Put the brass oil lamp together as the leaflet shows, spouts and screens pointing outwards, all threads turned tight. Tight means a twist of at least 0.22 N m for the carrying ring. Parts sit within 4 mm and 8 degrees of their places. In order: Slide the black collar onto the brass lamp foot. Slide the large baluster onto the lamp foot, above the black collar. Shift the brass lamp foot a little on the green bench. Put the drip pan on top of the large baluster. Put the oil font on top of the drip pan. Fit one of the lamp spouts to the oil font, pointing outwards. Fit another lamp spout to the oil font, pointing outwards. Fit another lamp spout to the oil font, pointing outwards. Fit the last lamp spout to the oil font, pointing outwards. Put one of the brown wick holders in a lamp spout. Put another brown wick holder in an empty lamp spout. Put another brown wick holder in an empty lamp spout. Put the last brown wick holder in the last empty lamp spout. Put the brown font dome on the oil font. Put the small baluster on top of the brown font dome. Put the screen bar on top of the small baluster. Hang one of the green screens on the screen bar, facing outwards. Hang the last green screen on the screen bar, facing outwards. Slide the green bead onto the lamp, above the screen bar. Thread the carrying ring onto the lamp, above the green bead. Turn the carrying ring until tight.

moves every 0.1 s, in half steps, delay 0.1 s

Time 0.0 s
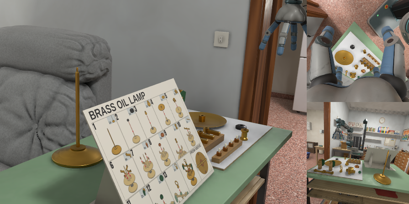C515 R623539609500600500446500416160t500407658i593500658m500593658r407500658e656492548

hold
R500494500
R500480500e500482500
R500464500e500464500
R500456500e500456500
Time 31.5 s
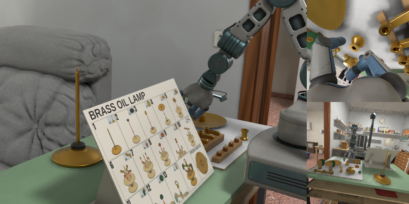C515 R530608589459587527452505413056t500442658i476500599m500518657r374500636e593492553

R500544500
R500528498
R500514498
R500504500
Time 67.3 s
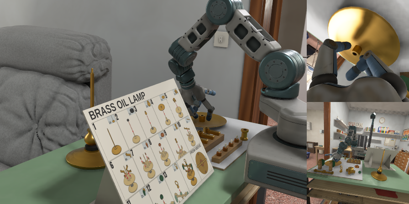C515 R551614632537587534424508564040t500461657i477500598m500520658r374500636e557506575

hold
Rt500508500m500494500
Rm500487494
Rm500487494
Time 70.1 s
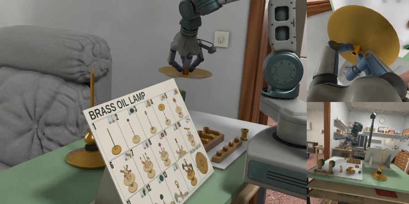C515 R526560605492586550405508470019t500468658i477500598m500506652r374500636e591481546

R419456414500428500500
R423460413500428500500
R421464412498428500500
R419468414498430500500
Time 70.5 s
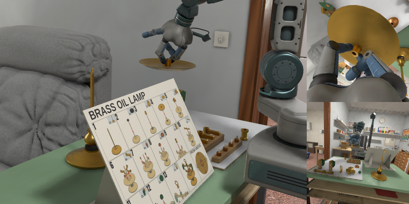C515 R509551586468586539434509426019t500468658i477500598m500506652r374500636e597481544

R419470414498428502500
R417472413498428502500
R417474413500428502500
R415480413500430502500
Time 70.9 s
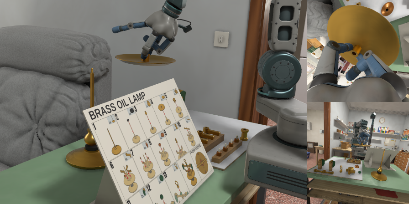C515 R492544566453587516481508402019t500468658i477500598m500506652r374500636e593481544

R415482413498434502500
R415484413498444502500
R417486413500454502500
R424492421500468502500
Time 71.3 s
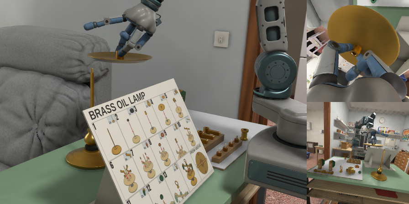C515 R474540546451587493529508404019t500468658i477500598m500506652r374500636e577483545

R437498434498482502500
R455502453498492502500
R472504469
R487504485
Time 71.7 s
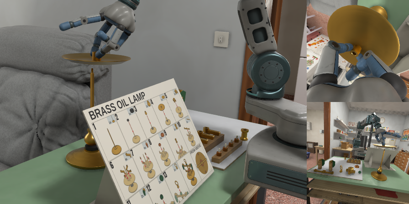C515 R460540531453587484544507411019t500468658i477500598m500506652r374500636e562486542

hold
hold
hold
hold
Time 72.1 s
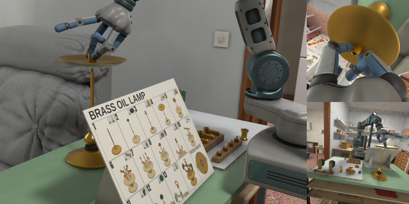C515 R459541529453587484544507411019t500468658i477500598m500506652r374500636e561486542

R500502500502500500500
R500506500504500499500
R498510498504500499500
R498510498504502499500
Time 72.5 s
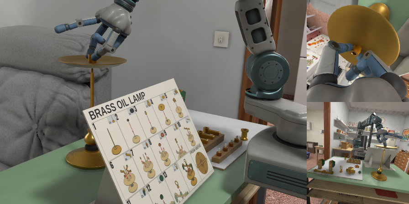C515 R459542529453587485544509411019t500468658i477500598m500506652r374500636e561486541

R500510498
R502508498502500500500
R502508502
R502508502
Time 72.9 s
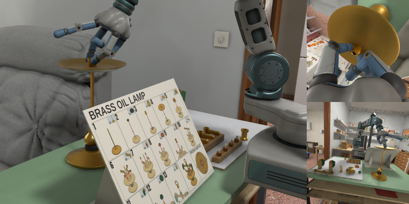C515 R458544529453588487544510411019t500468658i477500598m500506652r374500636e561486540

R500510500
R500510498
R502510500502500500500
R502510500
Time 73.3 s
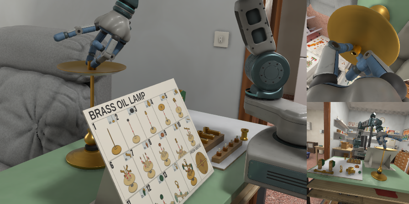C515 R458547529453587487544510411019t500468658i477500598m500506652r374500636e561486540

R500508500
R500510500
R502510500
R502508500
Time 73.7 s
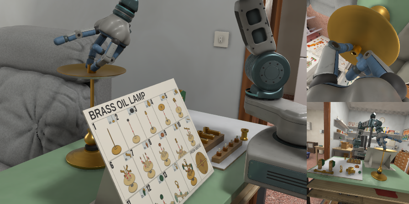C515 R458549529453587488544511411019t500468658i477500598m500506652r374500636e561486540

hold
hold
hold
R500512500
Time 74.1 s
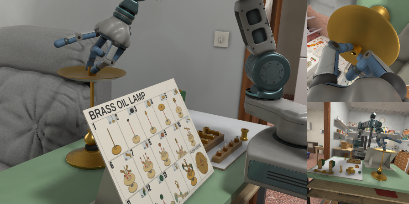C515 R458551529453587488544511411019t500468658i477500598m500506652r374500636e561486540

R500528500e497508505
R500550500
R502568500
R500584500
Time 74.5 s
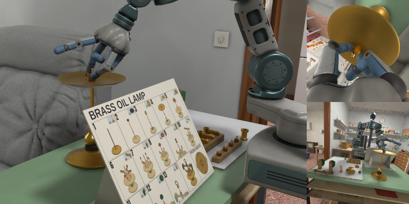C515 R458557529453588488544511411019t500468658i477500598m500506652r374500636e560487541

R500590500
R502592500
R502590500
R502578500
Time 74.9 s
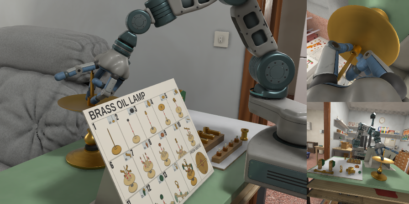C515 R458576529453588488544511411019t500468658i477500598m500506652r374500636e555491541

R502560500
R502540500
R502524500
hold
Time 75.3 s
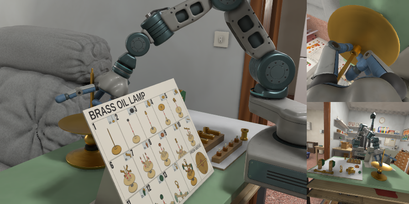C515 R458590529453588488544511411019t500468658i477500598m500506652r374500636e550494541

R500500500
hold
hold
Rt500485501m500506500
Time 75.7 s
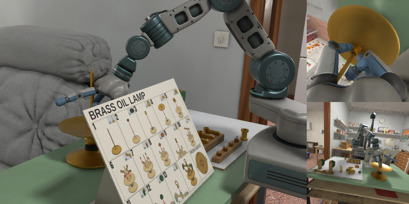C515 R458592529453587488544511411019t500468658i477500598m500506652r374500636e549495541

Rt500481502
Rt500479502m500506500
R502502500t500482500m500506500
Rt500485498m500510503
